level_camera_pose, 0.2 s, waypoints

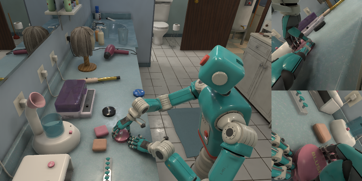R -41 648 593, -5 100 -4, -93 -6 -37, 63, tips 7 -4 82, 12 75 80, 0 73 82, -11 69 80, -18 63 71. L 48 681 554, -11 91 39, 84 29 -45, 19, tips 37 -69 49, 17 -95 64, 6 -100 69, -11 -95 65, -26 -80 57. Camera 1483, 2 56 83, 100 -3 0
R490662398495600496407494463063t500500500i500500500m500500500r500500500l500500500 L512670388489591539584529455019t500500500i500500500m500500500r500500500l500500500

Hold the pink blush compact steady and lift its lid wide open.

R491662398497600495407495463053t506513502i501485505m502487501r502494501l500501499 L512670389497591542586524455020m494497496r500500501l500500499
